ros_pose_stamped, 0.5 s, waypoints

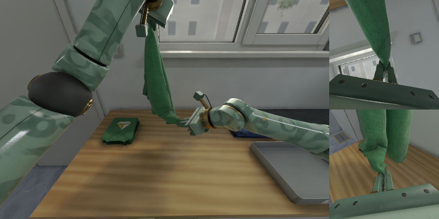R 547 -67 203, 54 60 -59, 80 -58 15, 4. L 664 41 550, 93 5 -37, 14 88 46, 6. Base. Head 0 32. Camera 176 0 505, 85 0 -53, 0 -100 0
right_pose: {position: {x: 0.5467, y: -0.0669, z: 0.2035}, orientation: {x: -0.777, y: -0.436, z: -0.430, w: 0.146}}
right_gripper: {position: 0.0041}
left_pose: {position: {x: 0.6641, y: 0.0405, z: 0.5499}, orientation: {x: 0.190, y: 0.805, z: 0.157, w: 0.539}}
left_gripper: {position: 0.0065}
base: {forward: 0.0000, left: 0.0000, turn_left: 0.000}
head: {pan: -0.001, tilt: 0.558}

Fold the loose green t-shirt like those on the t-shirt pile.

right_pose: {position: {x: 0.5433, y: -0.1052, z: 0.2359}, orientation: {x: -0.756, y: -0.482, z: -0.439, w: 0.067}}
right_gripper: {position: 0.0039}
left_pose: {position: {x: 0.6681, y: 0.0751, z: 0.5385}, orientation: {x: 0.080, y: 0.825, z: 0.045, w: 0.557}}
left_gripper: {position: 0.0070}
